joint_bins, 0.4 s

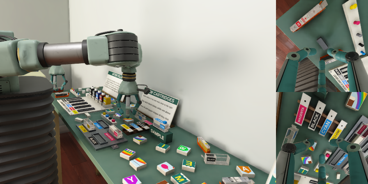R joints 100 38 -107 100 -113 95 34, 509 -205 66, 0 -2 -100, -100 5 0, 45, tips 0 -31 147, 27 15 147, -27 15 147. L joints 78 84 -83 121 -120 101 5, 348 414 49, 0 -9 -100, 100 0 0, 32, tips 0 24 146, 21 -12 146, -21 -12 146. Torso joints 268. Base. Camera 64 -918 390, 55 79 -26, 83 -56 5

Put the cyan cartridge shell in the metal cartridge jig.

121 91 130 57 140 131 99 81 128 128 128 128 128 128 128 128 128 128 128 128 128 128 128 128 59 128 128 128 128 128 128 128 128 128 128 128 128 128
